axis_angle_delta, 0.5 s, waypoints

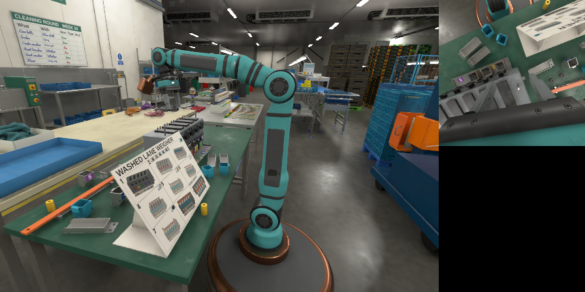R 344 409 357, -14 -15 -98, -80 60 2, 72. Base. Camera -708 437 531, 91 -23 -34, -24 -97 2

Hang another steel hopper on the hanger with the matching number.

position: -5.2 11.1 -2.4; rotation: 0.02 -0.01 1.00 41.4
base: 0.0 0.0 0.0
